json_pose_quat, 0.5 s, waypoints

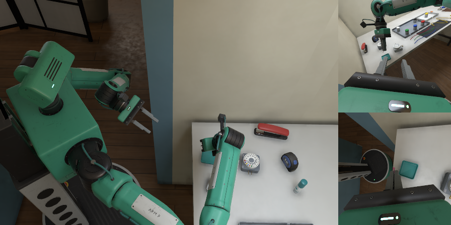R 496 -314 116, -5 47 -88, 91 -33 -23, 1. L 337 -164 227, 41 -81 -41, -89 -26 -36, 40. Camera 32 -734 1214, 33 48 -82, 82 -57 -1
{"right": {"position": [0.496, -0.314, 0.116], "rotation": [0.216, -0.808, -0.536, -0.110], "gripper": 0.001}, "left": {"position": [0.337, -0.164, 0.227], "rotation": [0.184, 0.611, -0.578, 0.509], "gripper": 0.040}}

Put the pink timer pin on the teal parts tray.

{"right": {"position": [0.513, -0.328, 0.072], "rotation": [0.061, -0.855, -0.492, -0.155], "gripper": 0.000}, "left": {"position": [0.338, -0.164, 0.227], "rotation": [0.184, 0.611, -0.577, 0.510]}}
